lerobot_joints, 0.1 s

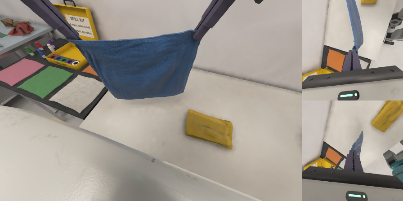R joints 128 17 -104 76 -52 75 -57, 506 14 1208, 16 34 -93, -89 -35 -28, 3. L joints 126 80 -80 115 111 -106 -30, 373 353 1208, 34 -15 -93, -90 -35 -27, 3. Torso joints 392. Base. Head 20 54. Camera 137 25 1351, 55 20 -81, 34 -94 0
{"right_j1.pos": 128.1, "right_j2.pos": 16.9, "right_j3.pos": -104.0, "right_j4.pos": 76.4, "right_j5.pos": -51.6, "right_j6.pos": 75.4, "right_j7.pos": -56.7, "right_grip.pos": 2, "left_j1.pos": 125.8, "left_j2.pos": 80.2, "left_j3.pos": -80.4, "left_j4.pos": 114.7, "left_j5.pos": 110.5, "left_j6.pos": -106.2, "left_j7.pos": -29.8, "left_grip.pos": 2, "t1.pos": 392.1, "forward.pos": 0.0, "left.pos": 0.0, "turn_left.pos": 0.0, "pan.pos": 20.2, "tilt.pos": 54.4}

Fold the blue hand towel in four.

{"right_j1.pos": 127.9, "right_j2.pos": 17.0, "right_j3.pos": -105.8, "right_j4.pos": 78.0, "right_j5.pos": -54.4, "right_j6.pos": 71.5, "right_j7.pos": -52.6, "right_grip.pos": 0, "left_j1.pos": 121.4, "left_j2.pos": 78.8, "left_j3.pos": -81.5, "left_j4.pos": 110.8, "left_j5.pos": 106.5, "left_j6.pos": -100.6, "left_j7.pos": -38.0, "left_grip.pos": 0, "t1.pos": 392.1, "forward.pos": 0.0, "left.pos": 0.0, "turn_left.pos": 0.0, "pan.pos": 20.1, "tilt.pos": 54.4}
